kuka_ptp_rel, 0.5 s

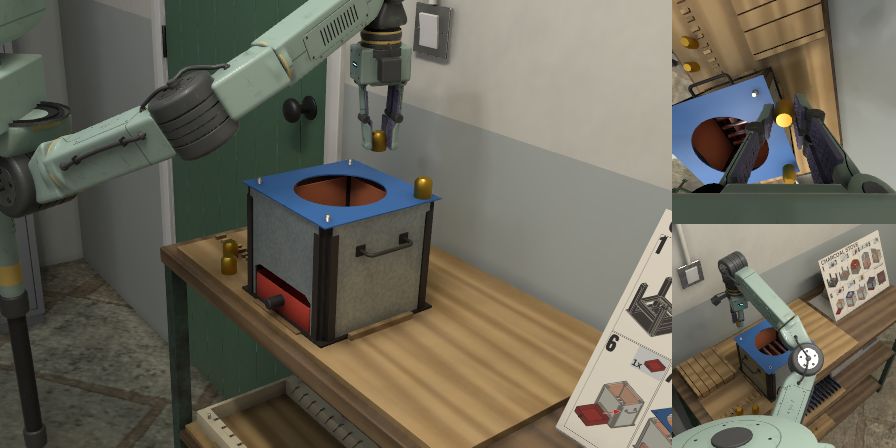R joints 35 113 -69 71 -73 113 -65, 773 50 245, 3 3 -100, 94 33 4, 25. Torso joints 604. Base. Camera 691 -1162 600, 1 92 -39, 100 0 4

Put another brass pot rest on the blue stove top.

PTP_REL {A1 -0.14, A2 -0.24, A3 2.17, A4 0.09, A5 -0.57, A6 2.35, A7 -19.54}
GRIP(1.0)
